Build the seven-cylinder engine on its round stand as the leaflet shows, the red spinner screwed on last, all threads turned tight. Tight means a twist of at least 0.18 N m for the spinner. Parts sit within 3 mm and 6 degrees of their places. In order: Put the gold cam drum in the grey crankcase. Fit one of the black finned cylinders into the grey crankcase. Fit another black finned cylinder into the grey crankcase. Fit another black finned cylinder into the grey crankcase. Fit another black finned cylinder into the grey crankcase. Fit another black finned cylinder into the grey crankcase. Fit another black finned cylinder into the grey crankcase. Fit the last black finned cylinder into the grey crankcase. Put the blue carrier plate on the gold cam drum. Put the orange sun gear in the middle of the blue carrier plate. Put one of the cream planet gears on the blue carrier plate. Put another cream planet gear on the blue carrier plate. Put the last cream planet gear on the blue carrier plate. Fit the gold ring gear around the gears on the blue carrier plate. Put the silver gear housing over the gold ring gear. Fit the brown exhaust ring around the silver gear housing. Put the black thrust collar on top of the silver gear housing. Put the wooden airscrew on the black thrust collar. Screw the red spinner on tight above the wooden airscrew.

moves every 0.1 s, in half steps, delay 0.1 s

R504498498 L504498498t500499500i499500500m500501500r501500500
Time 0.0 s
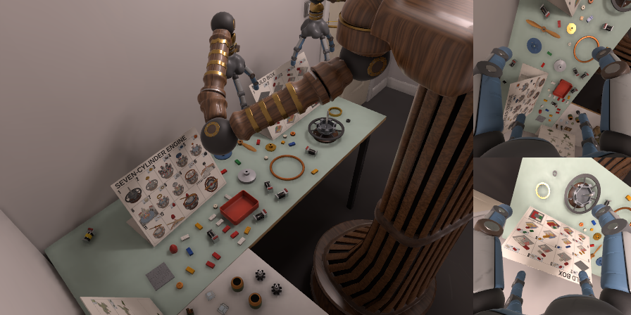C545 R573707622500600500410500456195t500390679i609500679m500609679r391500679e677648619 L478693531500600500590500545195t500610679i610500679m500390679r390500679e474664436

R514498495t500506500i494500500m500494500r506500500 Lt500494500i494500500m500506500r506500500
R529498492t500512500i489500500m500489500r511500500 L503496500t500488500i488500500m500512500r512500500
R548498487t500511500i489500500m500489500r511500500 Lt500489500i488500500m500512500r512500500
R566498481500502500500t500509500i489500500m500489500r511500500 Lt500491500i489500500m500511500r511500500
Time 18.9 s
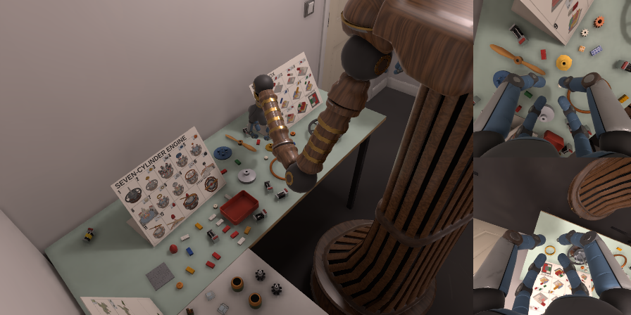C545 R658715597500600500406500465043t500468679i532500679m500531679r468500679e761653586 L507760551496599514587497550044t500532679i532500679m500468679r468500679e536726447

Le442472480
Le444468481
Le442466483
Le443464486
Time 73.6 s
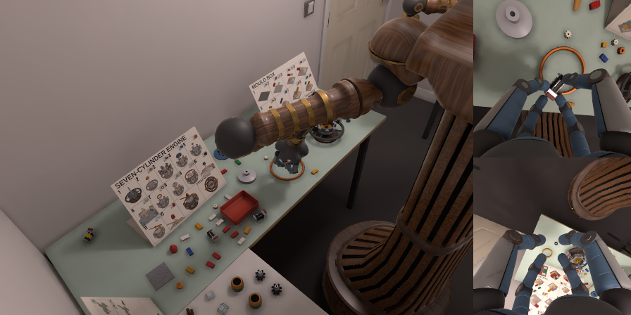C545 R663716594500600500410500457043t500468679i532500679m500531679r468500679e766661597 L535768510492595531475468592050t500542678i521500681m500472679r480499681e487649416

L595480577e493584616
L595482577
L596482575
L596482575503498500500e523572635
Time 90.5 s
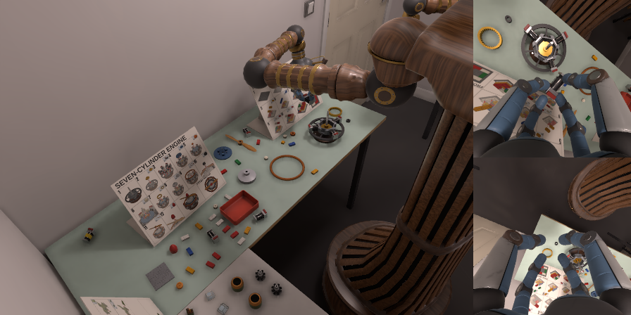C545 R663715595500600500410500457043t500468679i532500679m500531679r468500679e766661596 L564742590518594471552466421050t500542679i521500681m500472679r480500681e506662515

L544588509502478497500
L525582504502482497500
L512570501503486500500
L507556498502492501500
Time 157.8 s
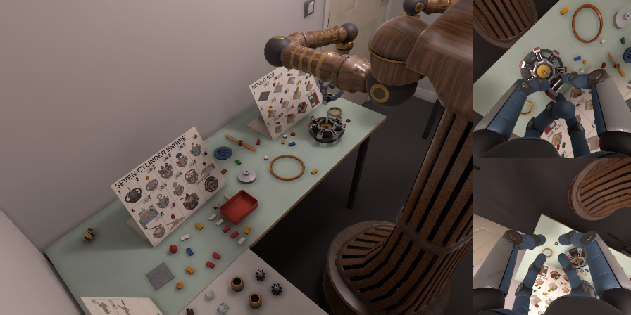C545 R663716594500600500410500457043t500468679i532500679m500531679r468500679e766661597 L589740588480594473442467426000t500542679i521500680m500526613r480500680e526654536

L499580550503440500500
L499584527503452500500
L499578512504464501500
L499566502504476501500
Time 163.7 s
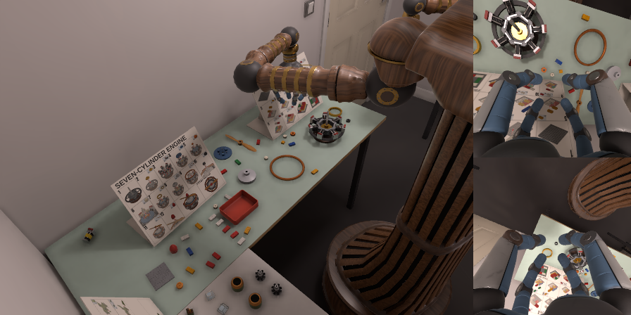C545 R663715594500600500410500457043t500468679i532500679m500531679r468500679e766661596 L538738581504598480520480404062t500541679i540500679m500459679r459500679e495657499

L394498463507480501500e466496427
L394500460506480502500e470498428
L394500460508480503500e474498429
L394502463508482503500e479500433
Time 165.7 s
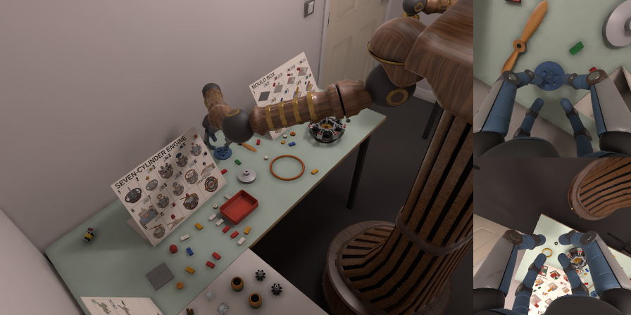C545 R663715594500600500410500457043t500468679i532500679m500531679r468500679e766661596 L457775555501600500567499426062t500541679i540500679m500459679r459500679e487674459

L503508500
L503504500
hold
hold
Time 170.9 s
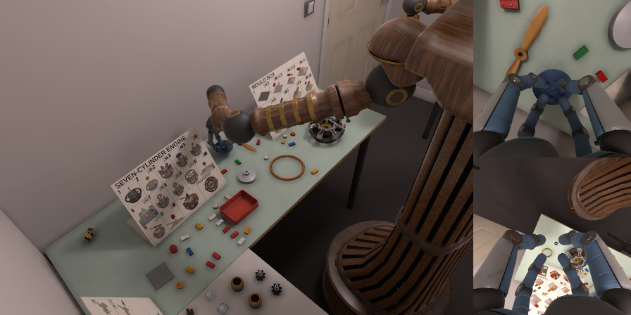C545 R663715594500600500410500457043t500468679i532500679m500531679r468500679e766661596 L462776557500600501561500421029t500525679i531500678m500477679r467499679e488676460

L597446515500516500500
L610454518498520499500i492502497r510502496e495480509
L619460517498522499500e495478519
L620462518498524499500e499486524
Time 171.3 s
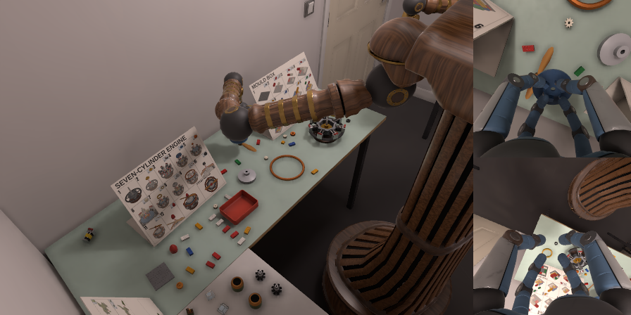C545 R663715594500600500410500457043t500468679i532500679m500531679r468500679e766661596 L483765561499600501550501413029t500525679i532500678m500477679r467500679e486671458

L620464518498526499500e501492531
L619466520500528497500e502490540
L619466517500530497500e504490547
L619466517498530499500e506490553
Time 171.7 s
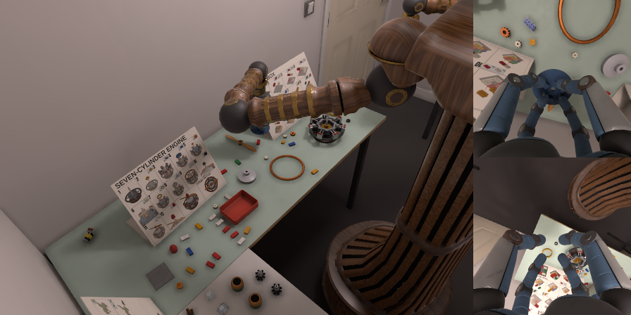C545 R663715594500600500410500457043t500468679i532500679m500531679r468500679e766661596 L509758565499600501531501405029t500525679i532500678m500477679r467500679e486668463

L618466519498528499500e508490557
L619466517500528497500m499508496e513494564
L619464517501528498500e517492569
L619464517500528500500e521490577
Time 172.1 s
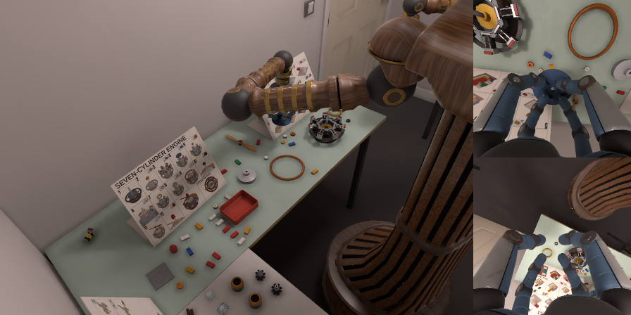C545 R663715594500600500410500457043t500468679i532500679m500531679r468500679e766661596 L535750569500600500510501400029t500525679i532500678m500477679r467500679e488665475

L618464519498528499500e524490580
L618466519500526497500e530492582
L616468517501522498500e536492584
L610472515500520500500e540498582
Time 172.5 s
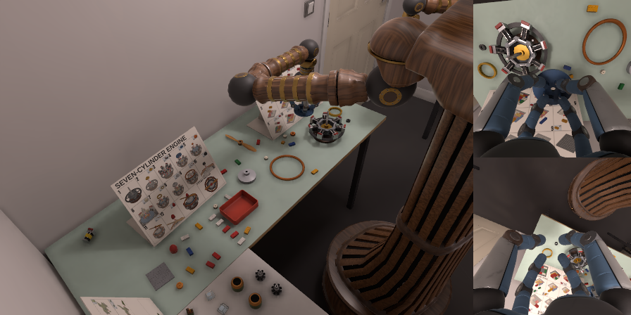C545 R663716594500600500410500457043t500468679i532500679m500531679r468500679e766661596 L561743573499600500489500401029t500525679i532500678m500477679r467500679e493663492

L601480513500518500500i492502497m500507497e542502576
L591496510500514497500e541506565
L575508508500510497500e540508556
L549524505501508498500
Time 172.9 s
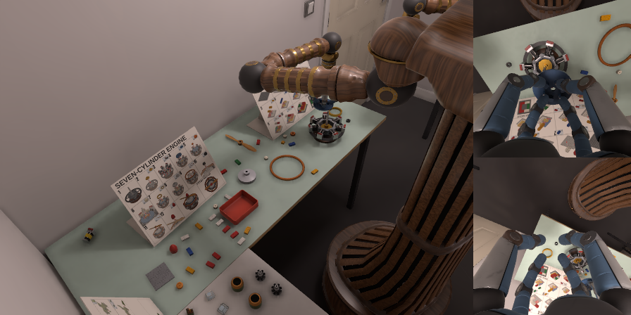C545 R663716595500600500410500457043t500468679i532500679m500531679r468500679e766661596 L583740577500600500477500403029t500525679i532500679m500477679r467500679e502662509

L526534503501506498500
L510530497
L502520497
L500510497
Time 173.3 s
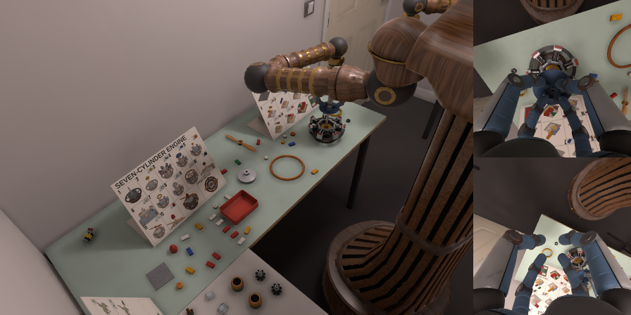C545 R663715594500600500410500457043t500468679i532500679m500531679r468500679e766661597 L588747578500600500474500403029t500525679i532500679m500477679r467500679e506666514

L500504497
hold
hold
hold
hold
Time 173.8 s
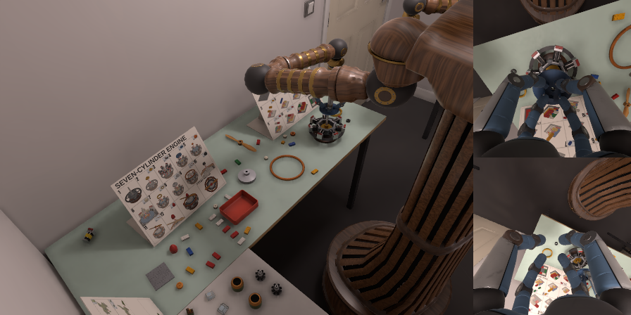C545 R663716594500600500410500457043t500468679i532500679m500531679r468500679e766661596 L589748578500600500474500403029t500525679i532500679m500477679r467500679e507667514

L497498498
L495500496
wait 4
Lt500492496i492503497m499506497r510503496
hold
hold
L498502499499500502500
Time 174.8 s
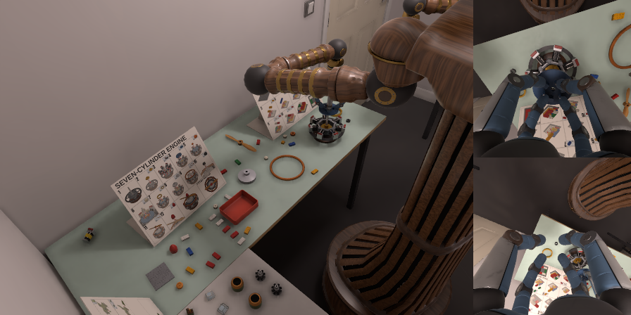C545 R663716594500600500410500457043t500468679i532500679m500531679r468500679e766661596 L588748577500600500474500403029t500525679i532500679m500476679r467500679e506667513

L499506502
L500508500
L500508497
L500508497
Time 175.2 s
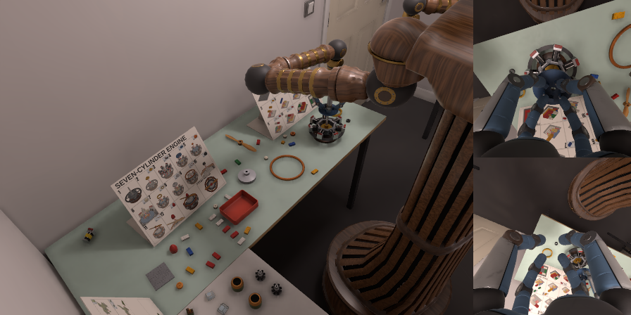C545 R663716595500600500410500457043t500468679i532500679m500531679r468500679e766661596 L588749578499600500474499403029t500525679i532500679m500476679r467500679e507668514

L500510497
L500514497
L500516497
L500518497
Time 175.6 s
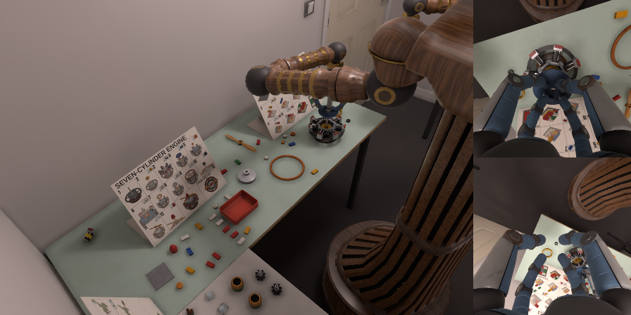C545 R663715594500600500410500457043t500468679i532500679m500531679r468500679e766661596 L588752578499600500474499403029t500525679i532500679m500476679r467500679e507669514

L500518497
L498520496e505504504
L498524496
L500526497
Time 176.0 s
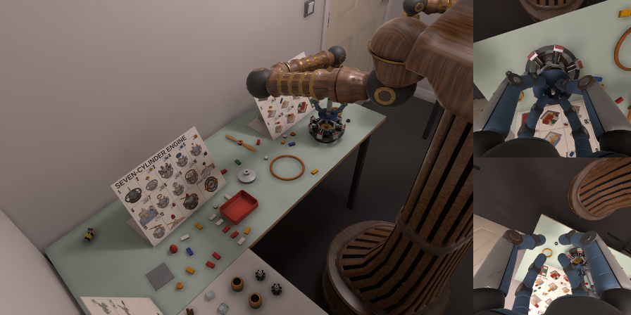C545 R663716594500600500410500457043t500468679i532500679m500531679r468500679e766661596 L588757578499600500474499403029t500525679i532500679m500476679r467500679e508671514

L500530497
L500536497500502500500
L500538497
L500530497
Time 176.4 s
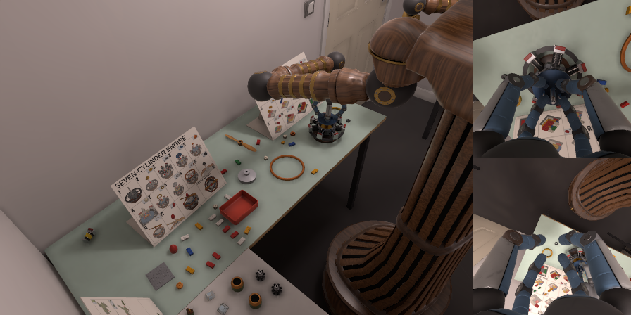C545 R663715594500600500410500457043t500468679i532500679m500531679r468500679e766661596 L588764578499600499473499404029t500525679i532500679m500476679r467500679e509675513

L500522497
L498516496
L500510497
hold
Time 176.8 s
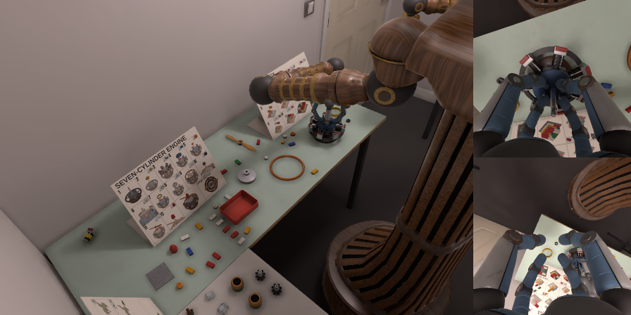C545 R663716594500600500410500457043t500468679i532500679m500531679r468500679e766661596 L588770578499600499473499404029t500525679i532500679m500476679r467500679e510678513

L500500497
hold
hold
Lt500494497i494502498m499504499r508501497
Lt500498499i498501499m500501499r503500499
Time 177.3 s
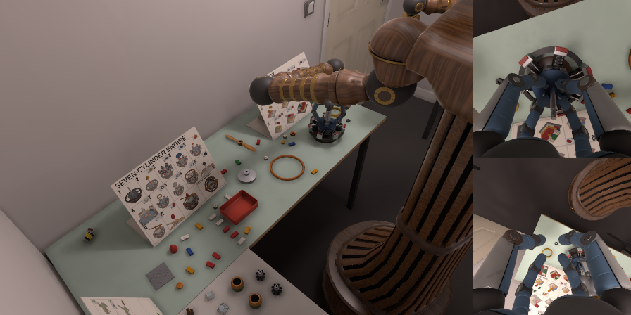C545 R663716594500600500410500457043t500468679i532500679m500531679r468500679e766661596 L588771578499600499473499404029t500525679i532500679m500476679r467500679e510679513

Lt500501500i501500500m500499500r499500500
Lt500501500i501500500
Lt500502500i502500500m500498500r498501500
Lt500502500i502500500m500497500r498501500
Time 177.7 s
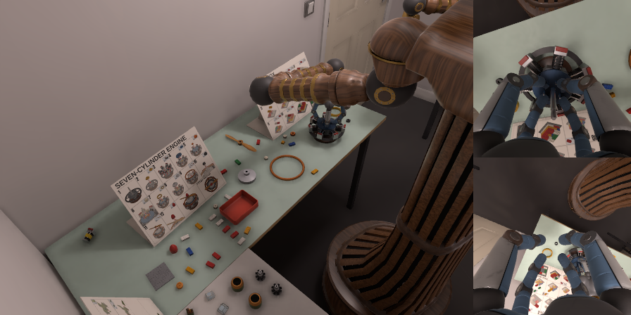C545 R663716594500600500410500457043t500468679i532500679m500531679r468500679e766661596 L588771578499600499473499404032t500527679i533500679m500475679r466500679e510679513

Lt500507500i506500500m500492500r494501500
Lt500514499i511500500m500485499r489500500
Li511500500m500485500
Li506500500m500490500r494500500
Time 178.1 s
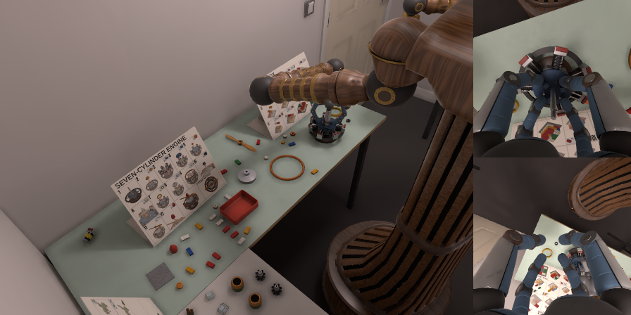C545 R663716594500600500410500457043t500468679i532500679m500531679r468500679e766661596 L588770578499600499473499404052t500537679i540500679m500466679r458500679e510679513

Li501500500r500499500
Li497500500r503500500
hold
hold
hold
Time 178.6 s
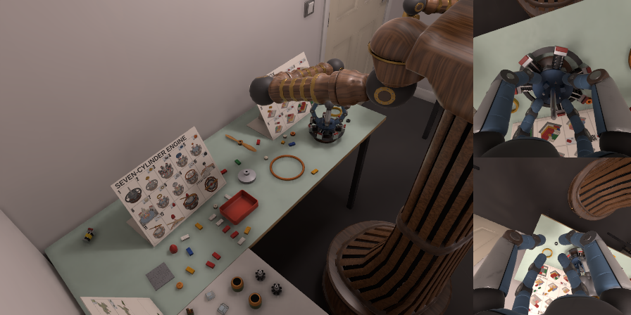C545 R663716594500600500410500457043t500468679i532500679m500531679r468500679e766661596 L588770578499600499473499404064t500542678i542500679m500459679r457500679e510679513

L500484497r501500500e498488503
L500464497e495478506
L500444497e492470507
L500432497e491466505
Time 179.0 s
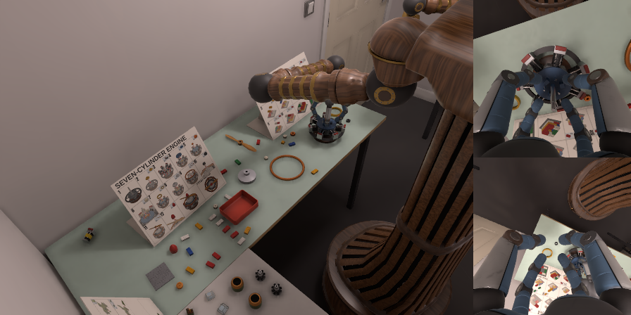C545 R663716594500600500410500457043t500468679i532500679m500531679r468500679e766661596 L588765578499600500473500404064t500542678i541500679m500459679r458500679e510676513

L497426498e491464505
L500430497e491466505
L500438497e493472505
L500450497e496478505
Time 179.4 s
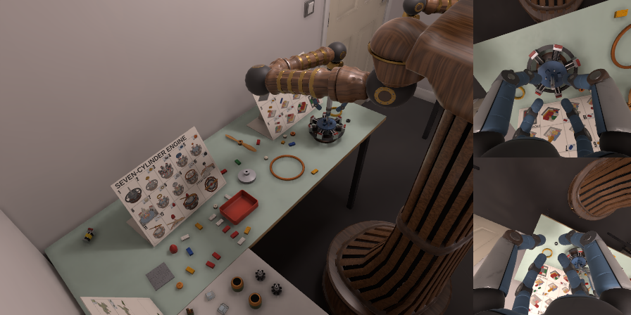C545 R663716594500600500410500457043t500468679i532500679m500531679r468500679e766661596 L588750578500600500473500404064t500542678i541500679m500458679r458500679e507668514

L500468497e498484503
L500482497e499492502
L500490497e499494502
L500494497
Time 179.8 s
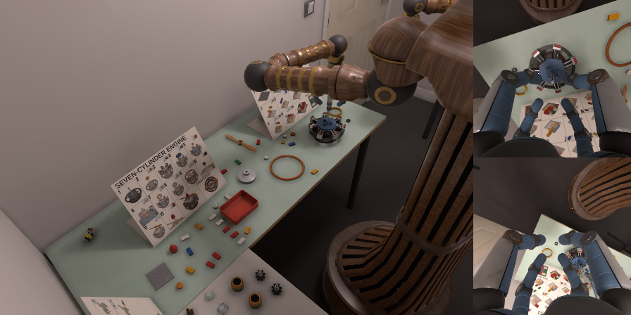C545 R663716594500600500410500457043t500468679i532500679m500531679r468500679e766661596 L588744578500600500473500404064t500542678i541500679m500458679r458500679e506664514

L500496497
L498498499501500498500
hold
hold
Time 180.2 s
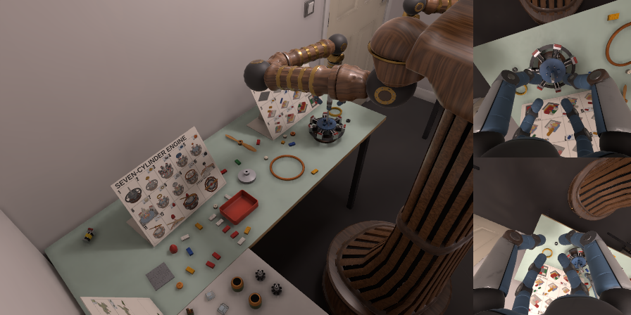C545 R663716595500600500410500457043t500468679i532500679m500531679r468500679e766661596 L588743578500600500473500404064t500542678i541500679m500458679r458500679e506664514

Lt500499501
Lt500489502i498499503m500501503r502499503
Lt500468500i500497508m499501507r501498507
Lt500446490i492496509m499508509r508497509
Lt500441479i491496507m499510507r509497507
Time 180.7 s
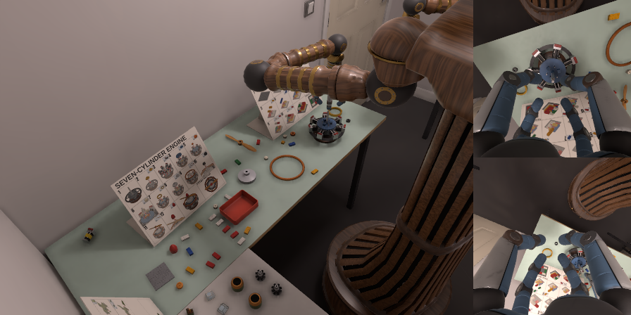C545 R663716594500600500410500457043t500468679i532500679m500531679r468500679e766661596 L588743578500600500473500404053t500530681i542499682m500458682r458499682e506664514

Li490497503
hold
Lt500496497i495499499m500505499r505500499
Lt500503502i494501496m500510495r506501496
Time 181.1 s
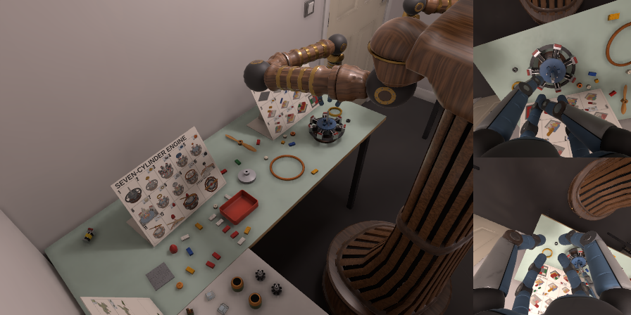C545 R663716594500600500410500457043t500468679i532500679m500531679r468500679e766661596 L588743578500600500473500404000t500474662i534495690m499466690r466497689e506664514

Lt500510507i493503482m500509482r507502482
Lt500515510i499504460m501505460r502503460
Lt500520513i504504450m501495450r496502451
Lt500518513i512502464m501497456r489502465
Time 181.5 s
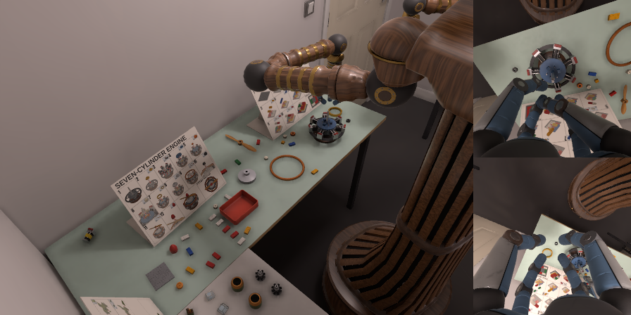C545 R663716594500600500410500457043t500468679i532500679m500531679r468500679e766661596 L588743578500600500473500404000t500476663i521498671m499469677r478498671e506664514

Lt500511508i511501481m500500472r490501484
Lt500508505m500496493
Lt500506503i503500497m500498497r496500496
L498498496500498500500r498500496
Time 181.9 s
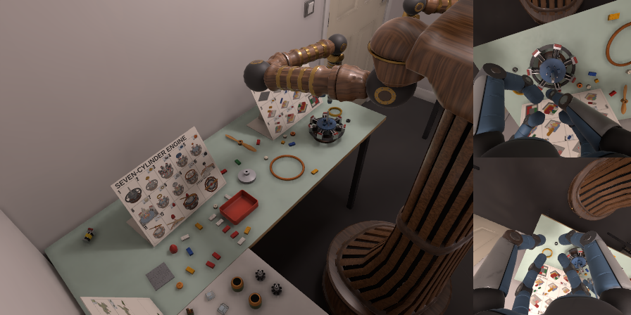C545 R663716594500600500410500457043t500468679i532500679m500531679r468500679e766661596 L588743578500600500473500404009t500495676i533500633m500467633r468500636e506664514

L490504497500492500500
L477510500498482499500
L466514501498472499500
L459518501498462499500
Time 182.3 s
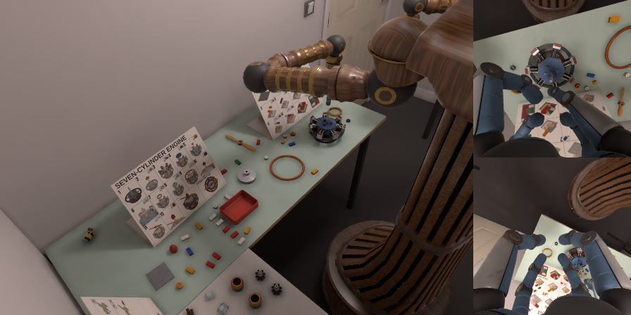C545 R663716594500600500410500457043t500468679i532500679m500531679r468500679e766661596 L586744578500600499480499402015t500500679i534500632m500466632r466500632e505665512

L454522500497450498500e486524469
L450522502495440496500e488526467
L448524502497430495500e488536460
L443526501498420493500e487542452
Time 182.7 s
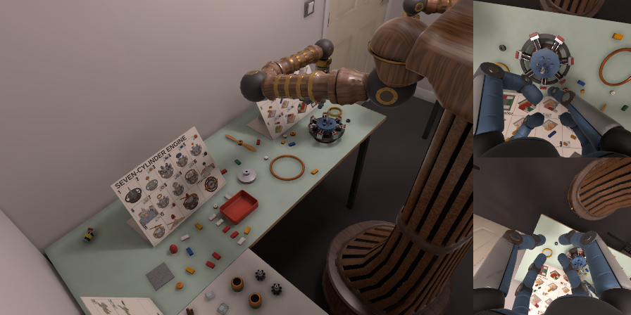C545 R663715594500600500410500457043t500468679i532500679m500531679r468500679e766661596 L576749579503600497517497402015t500500679i534500632m500466632r466500632e502670506

L442526503498414493500e487540449
L442526503499414494500e491544447
L443528501501416493500e493548444
L443530501502418494500e497550442
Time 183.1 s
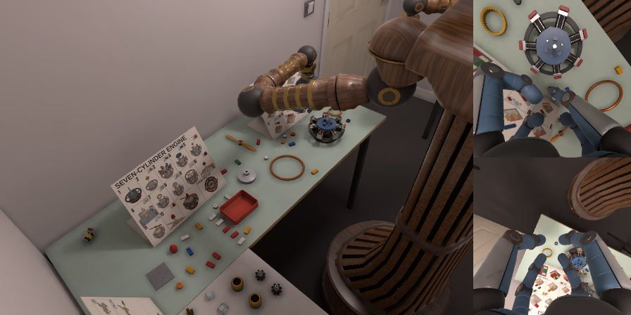C545 R663715594500600500410500457043t500468679i532500679m500531679r468500679e766661596 L563755580510600499572492431015t500500679i534500632m500466632r466500632e499680494

L449530500504426495500e501544447
L454530500504436495500e503540454
L460532499504446495500e505538461
L467532500504456498500
